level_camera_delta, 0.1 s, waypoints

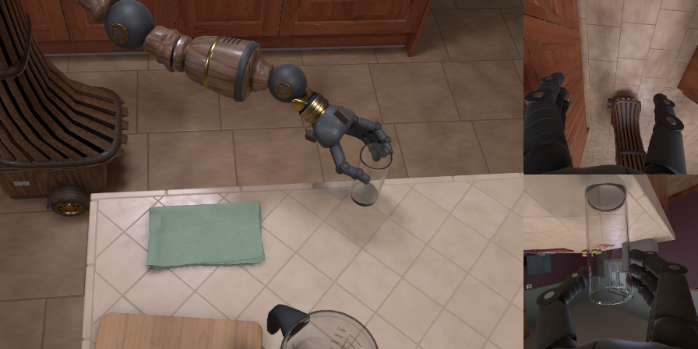R 288 1026 706, 76 43 -49, 54 0 84, 56, tips 0 -39 145, 23 35 147, 0 35 146, -23 32 146. L 92 1083 1635, 0 100 0, 10 0 -100, 126, tips 0 76 145, 23 -74 147, 0 -74 147, -23 -74 147. Camera 2036, 5 84 55, 100 -6 0

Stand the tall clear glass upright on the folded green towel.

R499482500500500500485t500518497i500490498m500490498r500490498 L500500500
